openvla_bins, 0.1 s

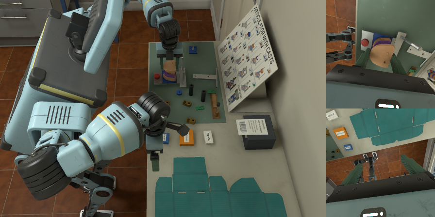R -23 131 1088, 1 63 78, 2 78 -63, 110. L 28 -192 1594, 1 63 78, 100 -3 1, 56. Base. Camera 1206, -1 -63 -78

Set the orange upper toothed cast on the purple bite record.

128 128 128 128 128 128 255 128 129 129 128 128 128 107 128 128 128
